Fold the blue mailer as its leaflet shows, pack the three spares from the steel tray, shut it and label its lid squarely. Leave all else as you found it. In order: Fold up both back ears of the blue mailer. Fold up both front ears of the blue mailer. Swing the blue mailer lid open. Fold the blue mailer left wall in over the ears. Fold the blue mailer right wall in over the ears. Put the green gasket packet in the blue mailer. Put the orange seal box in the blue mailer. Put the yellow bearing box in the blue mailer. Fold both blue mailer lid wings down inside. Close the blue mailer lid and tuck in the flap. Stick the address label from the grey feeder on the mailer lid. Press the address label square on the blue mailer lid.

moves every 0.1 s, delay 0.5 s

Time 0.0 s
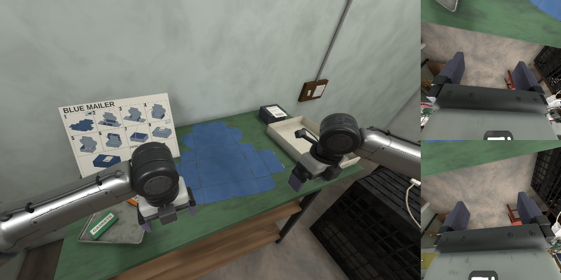C541 R574605324500600500593500536094e641571279 L477603297500600500593500536094e406569258 E479541

hold
R500499500 L500499500
R500496500e500496500 L500496500e500496500
R500492500e500492500 L500492500e500492500
R500488500e500488500 L500488500e500488500
R500485500e500484500 L500485500e500485500
R500481500e500480500 L500481500e500481500
R500478500e500478500 L500478500e500478500
R500475500e500478500 L500475500e500476500
R500473500e500477501 L500472500e500475500
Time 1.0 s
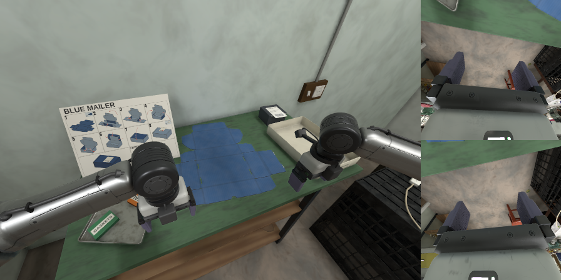C541 R574604324500600500593500536094e641571279 L477603297500600500593500536094e406569258 E479541

R500474500e500477500 L500474500e500476500
R500477500e500477500 L500477500e500477500
R500478500e500478500 L500478500e500477500
R500479500e500478500 L500479500e500478500
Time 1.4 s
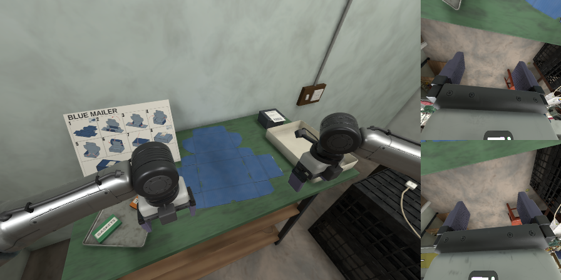C541 R574604324500600500593500536094e641571279 L477603297500600500593500536094e406569258 E479541

R500479500e500478500 L500480500e500479500
R500478500e500478500 L500478500e500478500
R500479500e500479500 L500479500e500479500
R500478500e500479500 L500478500e500479500
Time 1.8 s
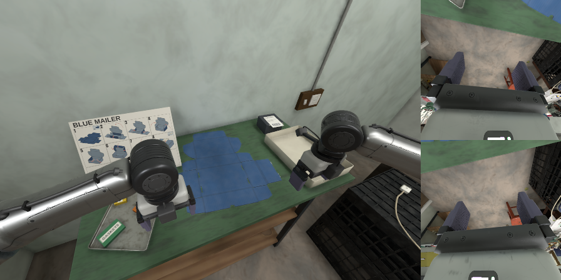C541 R574603324500600500593500536094e641571279 L477602297500600500593500536094e406569258 E479541

R500479500e500479500 L500479500e500479500
R500480500e500479500 L500479500e500479500
R500479500e500479500 L500479500e500479500
R500478500e500479500 L500479500e500479500
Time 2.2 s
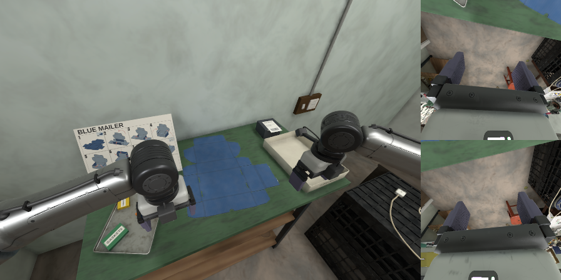C541 R574603324500600500593500536094e641571279 L477602297500600500593500536094e406568258 E479541

R500479501e500479500 L500479500e500479500
R500480500e500479500 L500480500e500480500
R500480500e500479500 L500480500e500480500
R500479500e500479500 L500479500e500479500
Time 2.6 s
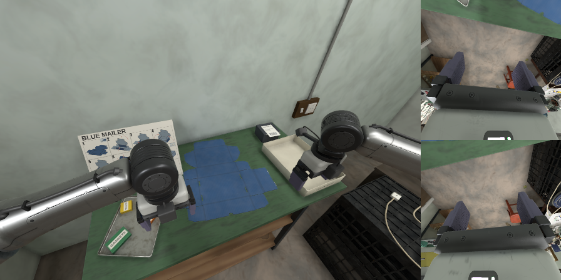C541 R574603324500600500593500536094e641571279 L477602297500600500593500536094e406568258 E479541

R500480500e500480500 L500480500e500479500
R500480500e500480500 L500480500e500479500
R500480500e500479500 L500480500e500480500
R500479500e500479500 L500479500e500479500
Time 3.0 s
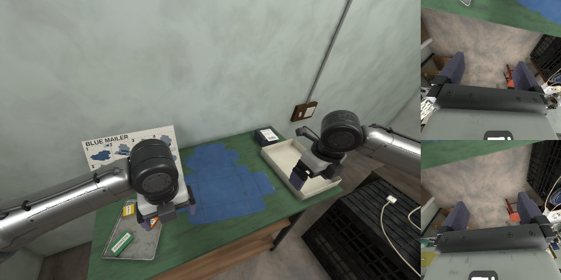C541 R574603324500600500593500536094e641570279 L477601297500600500593500536094e406568258 E479541

R500479500e500479500 L500479500e500479500
R500479500e500479500 L500479500e500479500
R500479500e500479500 L500479500e500479500
R500479500e500479500 L500479500e500479500
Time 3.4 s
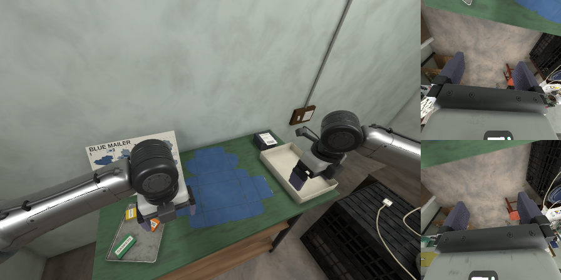C541 R574603324500600500593500536094e641571279 L477602297500600500593500536094e406568258 E479541

R500480500e500479500 L500480500e500480500
R500479500e500479500 L500479500e500479500
R500479500e500480500 L500479500e500479500
R500480500e500480500 L500480500e500480500
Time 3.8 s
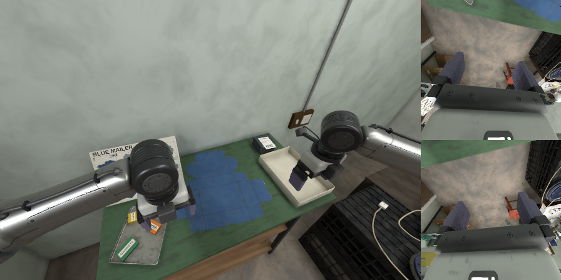C541 R574603324500600500593500536094e641571279 L477602297500600500593500536094e406568258 E479541

R500483500e500480500 L500483500e500482500
R500486500e501481499 L500486500e500484500
R500490500e501487499 L500490500e500488500
R500494500e500493500 L500494500e500493500
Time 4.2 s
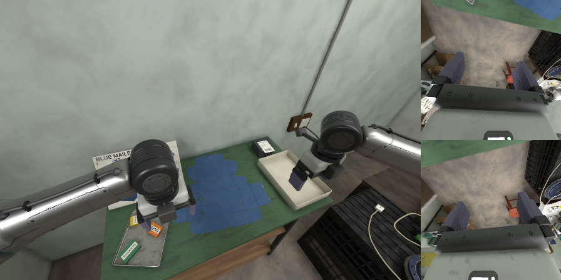C541 R574603324500600500593500536094e641570279 L477602297500600500593500536094e406568258 E479541

hold
hold
hold
hold
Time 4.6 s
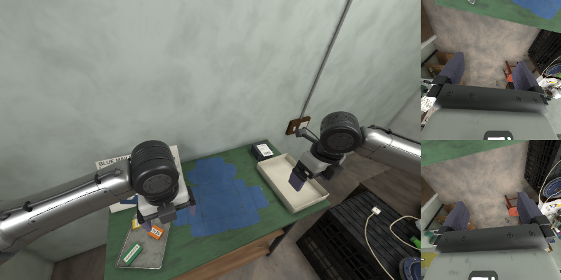C541 R574604324500600500593500536094e641570279 L477602297500600500593500536094e406569258 E479541

B502500498
B508500492
B519500482
B532500470
B543501459
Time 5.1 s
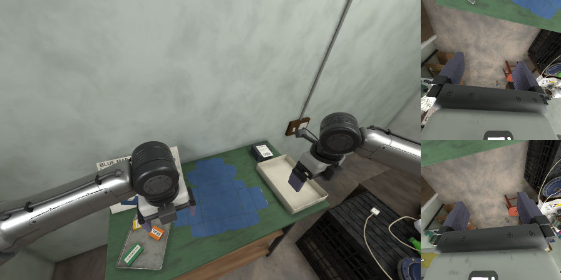C541 R574604324500600500593500536094e641570279 L477603297500600500593500536094e406569258 E479541

B552503451
B559505444
B563508439
B564511436
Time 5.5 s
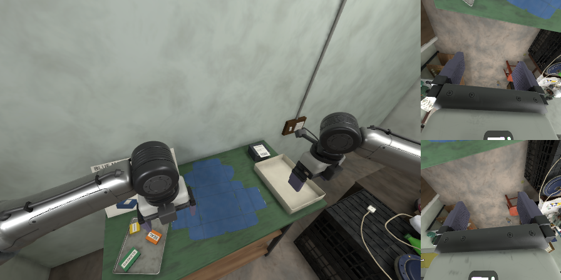C541 R574604324500600500593500536094e641570279 L477603297500600500593500536094e406569256 E479541

B564513435
B561516437
B556518440
B549518445
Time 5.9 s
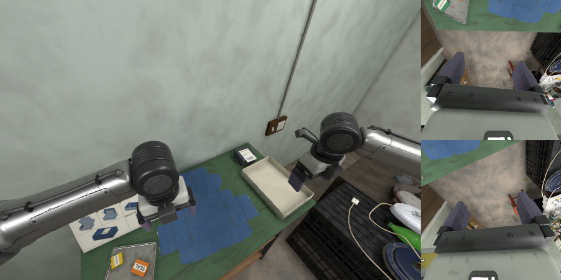C541 R574604324500600500593500536094e641570279 L477603297500600500593500536094e406569253 E479541

B542517452
B533515461
B524512471
B514508482
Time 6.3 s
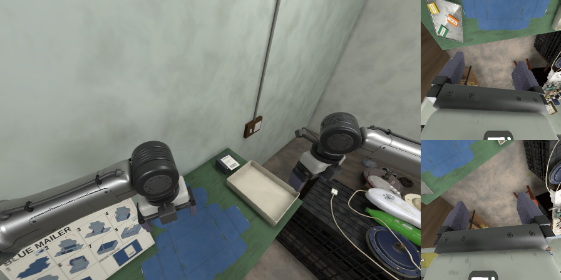C541 R574604324500600500593500536094e641570279 L477603297500600500593500536094e406569254 E479541

B505503493
hold
hold
hold
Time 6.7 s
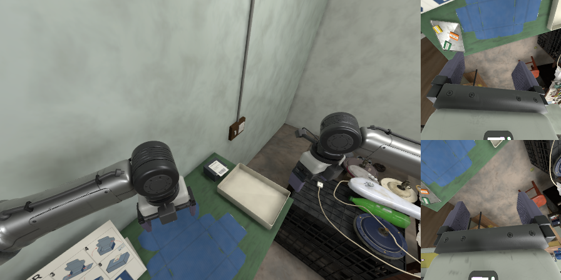C541 R574604324500600500593500536094e641570280 L477603297500600500593500536094e406569256 E479541

hold
hold
hold
E510508
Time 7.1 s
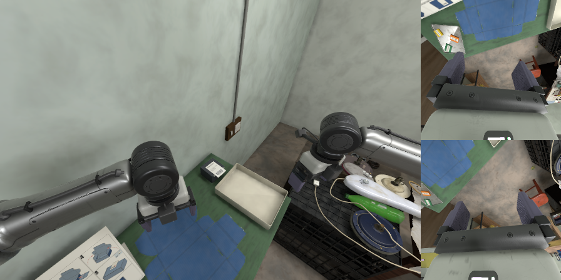C541 R574604324500600500593500536094e641570279 L477603297500600500593500536094e406569258 E479541

E535529
E568556
E597579
E610589
E601583
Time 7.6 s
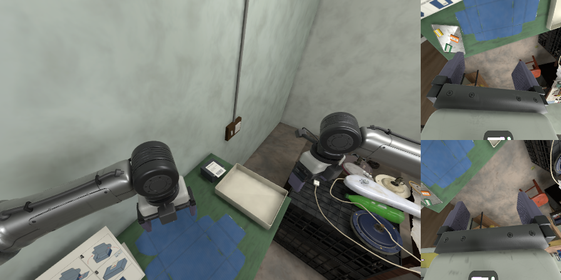C541 R574604324500600500593500536094e641570279 L477603297500600500593500536094e406569258 E479541

E573560
hold
hold
hold
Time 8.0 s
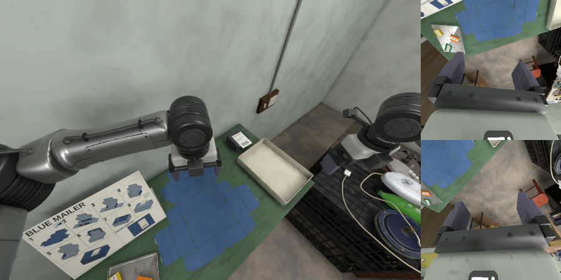C554 R597600303500600500600500509094e649566241 L497598304500600500600500509094e417564286 E495554

hold
hold
hold
R499502501500500500460 L500503500500500500460
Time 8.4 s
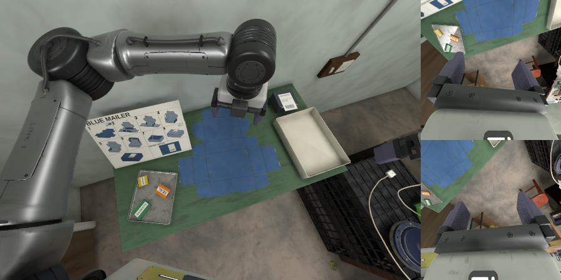C569 R614596275500600500598500478094e646562201 L518594306500600500598500478094e438560313 E513568

R493513506500499500460 L497516502500499500460
R486525512500498500460 L495532505500497500460
R480535517500497500500 L493544507500496500460
R479539519500496500500 L492549507500496500460
R477543520500496500460 L491555507500495500460
R475545521501496500460 L491558508500495500460
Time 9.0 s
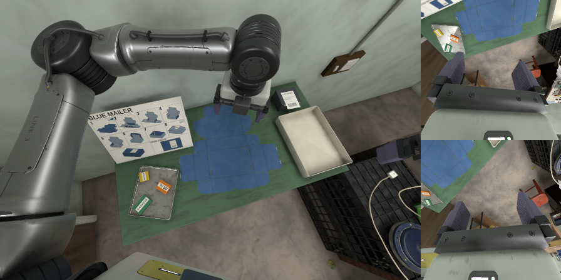C569 R614596274500600500597500477094e645562199 L519594306500600500597500477094e439560314 E513569

R473548523501496500460e491513535 L490562509500494500460e490531496
R472551524500495500460e489515539 L490565510500494500460e491532494
R471553525500495500460e485519541 L489567510500494500463e493533493
R470555526500495501460 L489568510501494500500
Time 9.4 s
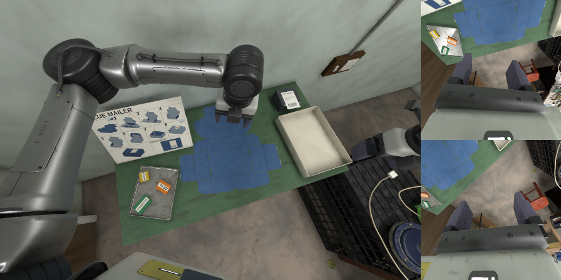C569 R607609280500600500598500481078e644564208 L517611309500600500598500482064e435570314 E513569

R469556526500495501467 L489569510501494499500
R469556527501495500500 L489568510500494499500
R469556527501495500500 L489568510500494500500e501532488
R469556527501495500500 L490565510501495500500e505530488
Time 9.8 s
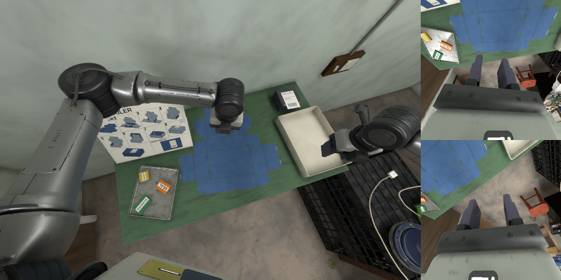C569 R596629290500600500599499487042e641570223 L513637312500600499600500490028e431584312 E513569

R470556527500495500500 L492563509501495500500e507530486
R470555527500495500500 L491560508500495499500e509529486
R471553526501496500500 L492556508500495499500
R472552525501496500500e456530526 L492551508500495500500
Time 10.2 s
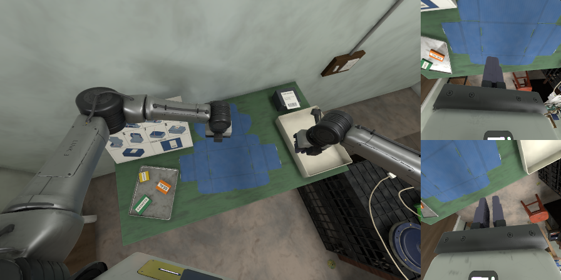C569 R584653301500600500600500495006e632582240 L508666317500600499600500499000e429599308 E513569

R473550524501495500500 L493546507501495500500
R475546524501495500500 L495539507
R477543522500496500500 L497523504501498499500
R479540520500497500500
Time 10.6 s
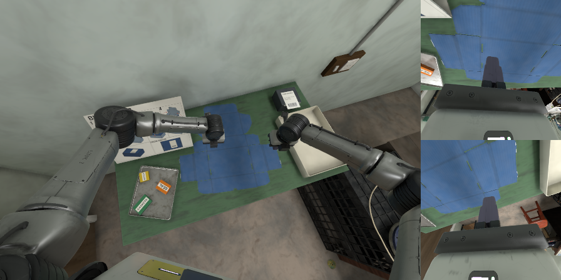C569 R571676312500600499600500502000e617596255 L504693320500600500600500507000e432612302 E513569

R481533517501498500500 L500499501500500500500
R486526514501498500500
R493517509
R496510505
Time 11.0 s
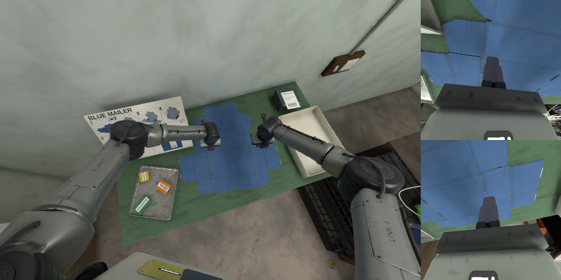C569 R559697322500600500600500509000e597609264 L501713323500600500599500513000e438622296 E513569

hold
R500501501
hold
hold
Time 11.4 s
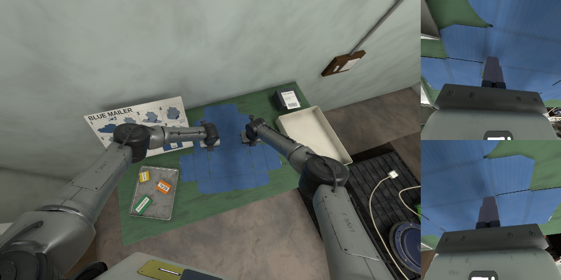C569 R551712329500600500599500513000e577619267 L500715324500600500599500513000e439623295 E513569

R500506500500499500500 L500506500
R500512501 L500512500
R499515500 L500515499
R499513499 L500514499
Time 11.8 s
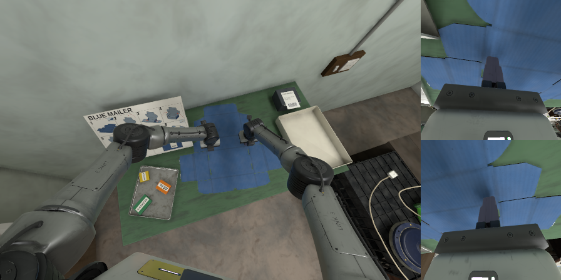C569 R550715330500600500599500513000e572621268 L500715324500600500599500513000e439623295 E513569

R504508496 L504508496500499500500
R510503492 L510504491
R518504484500499499500 L518504482e510502498
R525504477 L525504474500499499500
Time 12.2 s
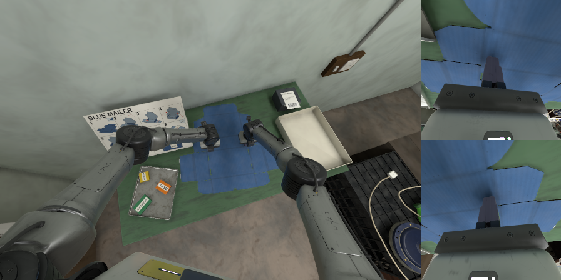C569 R550718331500600500599500514000e568622267 L500718324500600500599500513000e440624294 E513569

R525504476499499499500e535496492 L525504474
R519502481 L517503480499499499500
R511496488 L510496486
R508489493 L504489490
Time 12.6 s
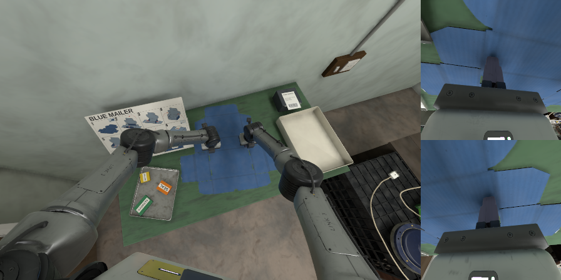C569 R551720329499600501599501514000e567624266 L501720323499600500599501514000e443626292 E513569

R511487502 L490487499
R521490509 L474490503
R537495510 L459495499
R548497510 L451498495e453491504
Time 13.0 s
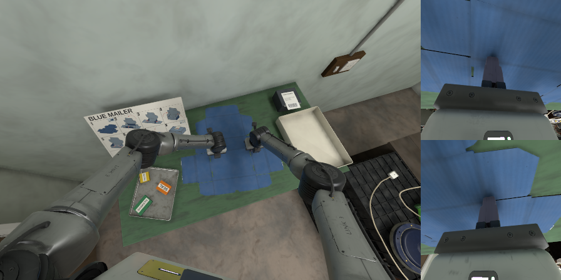C569 R558720323500600500599500515000e580622263 L509720315500600500599500515000e446626292 E513569

R546498510 L453499496
R536498510 L462498499
R525499507 L474499498
R513500503 L486500498
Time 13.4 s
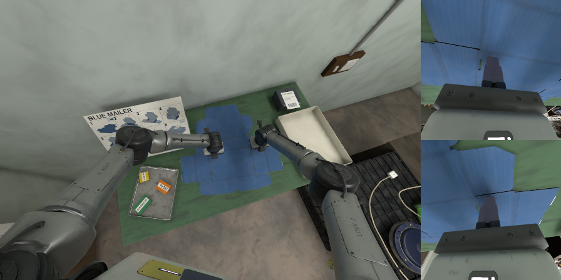C569 R565715324500600500599500515000e586619263 L503715314500600500599500515000e439625294 E513569

R505500501 L495500499
R502500501
hold
hold
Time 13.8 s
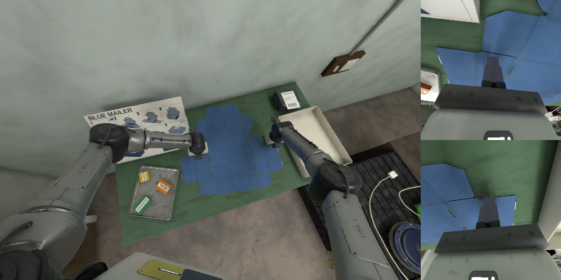C569 R583715328500600500599500515000e587619263 L485715313501600500599499516000e422621295 E513569

R496508487500501500500 L506509494500501500500
R492516476500502500500 L512516488500502500500
R494519477 L510518488
R497515491 L504514495
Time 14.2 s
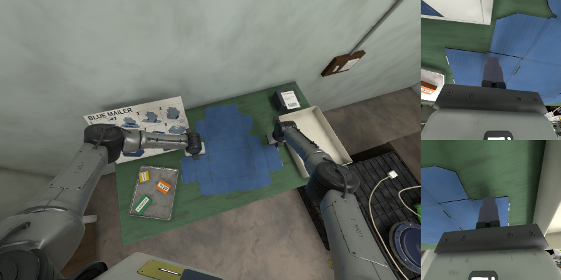C569 R585715329500600500599500515000e585620263 L482715312501600500599499516000e418621294 E513569

R498507502 L498507502
L498507502
hold
hold
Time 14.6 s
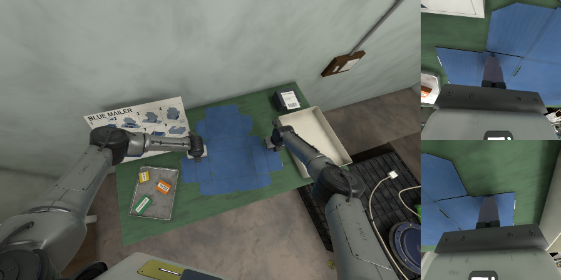C569 R583719322500600500599500514000e589621260 L486719309501600500599499514000e421623293 E513569

R502507499 L502507498
R506507495e504500498 L506507494e509504499
R512507489501499500500 L513507486500499500500
R519507484 L520507479500498500500
R523507481499498499500 L524507474
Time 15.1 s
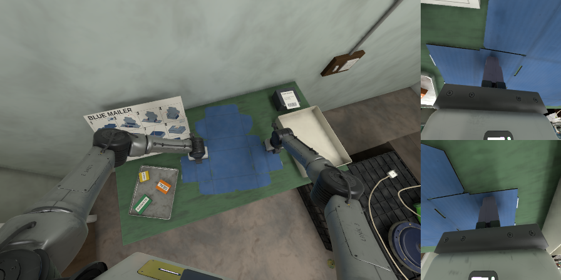C569 R583720322500600499599500514000e589622259 L486720309500600500599500514000e422625292 E513569

R524507479 L523508475499499498500
R518507483499499498500 L516508481
R513507487
hold
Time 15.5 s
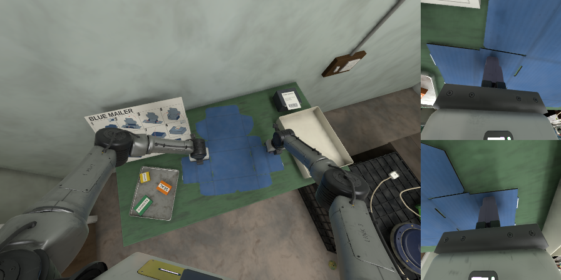C569 R584720321499600500599501514000e593621258 L487720308499600501599501514000e424625292 E513569

hold
R509507489
R509507489
hold
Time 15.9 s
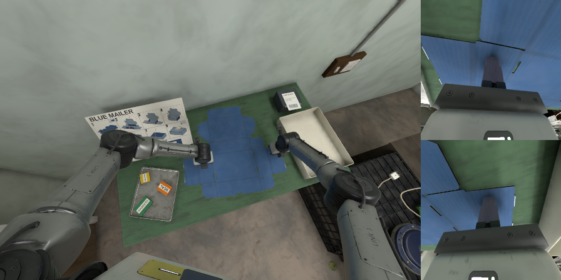C569 R588720318498600501599501515000e598620255 L492720304499600501599501516000e427627291 E513569

R509505489 L508505488
R509503489 L508504488
R508502490 L506503490
R505500494 L503501493
R502494500 L501495498
R499488508 L497489507
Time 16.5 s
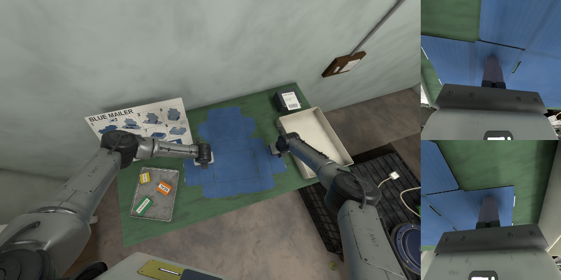C569 R588720318499600501599501515000e598620255 L492720303499600501599501516000e427627291 E513569

R491487521 L486487522
R485492530500501500500 L476491530500501500500e484485508
R480496531 L468495532e482485507
R482497528500501500500 L469497528e483488505
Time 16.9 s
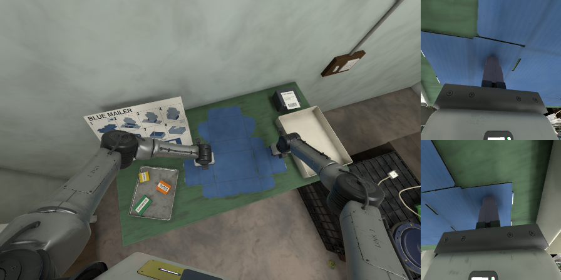C569 R590720316500600500599500516000e599620255 L494720301500600500599500515000e427627291 E513569

R489498519 L479498520
R494499511 L489499511
R498500504 L497500504
hold
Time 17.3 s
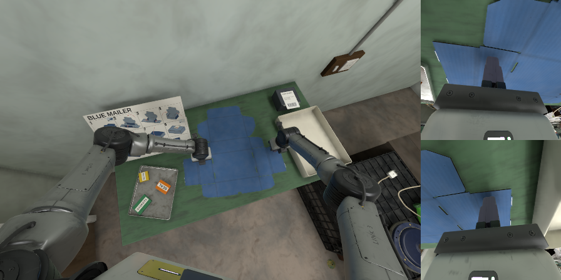C569 R587715323500600500599500515000e594619259 L489716308500600500599500515000e422623294 E513569

hold
hold
R501501498 L501501498500501500500 B501501500
R502501495 L502501495 B504502500
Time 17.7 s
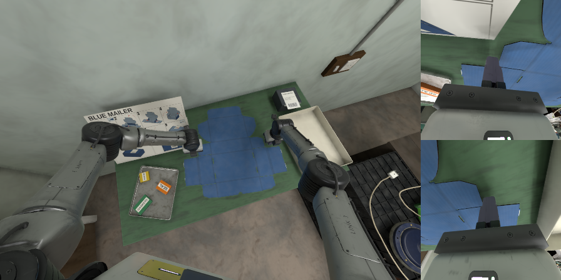C569 R582714332500600500599500514000e579620266 L479714317500600500599500515000e417619295 E513569

R503500492 L502500492 B507504500
R504499490 L504500490 B510506500
R503500488 L503500488 B511507500
R503501487 L503500487 B512507500
R504500487 L503500487 B512506500
